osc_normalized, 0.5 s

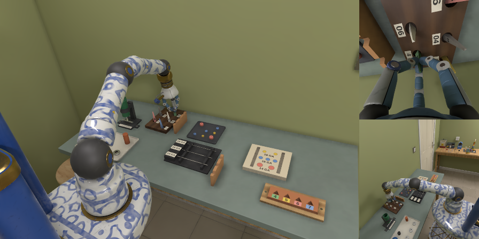R 701 159 872, 15 -3 -99, 64 76 7, 0, tips 0 -8 146, 8 4 146, -7 4 146. Base. Camera -256 -523 1589, 69 47 -56, 51 -86 -10

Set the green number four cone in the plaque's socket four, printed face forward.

[0.003, 0.001, 0.116, 0.000, 0.000, 0.000, 1.00, 0.000, 0.000, 0.000, 0.000, 0.000, 0.000, 0.000, 0.000, 0.000, 0.000, 0.000, 0.000]
